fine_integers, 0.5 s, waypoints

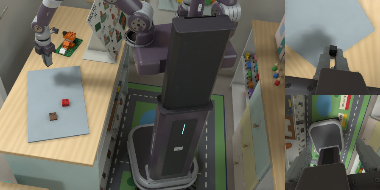R 329 -119 958, 0 0 -100, 0 -100 0, 94. L 187 609 912, 0 0 -100, 76 65 0, 14. Base. Camera -1070 445 2065, 64 -17 -75, -18 -98 6
32864,-11945,95839,31389,-2,-20,9400,18713,60931,91216,-13105,-28509,-16,1429,0,0,0

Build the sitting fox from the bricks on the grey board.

32899,-11941,95825,31392,1,-40,9400,35844,52235,91866,-10054,-29765,15,29,1,-5,-3
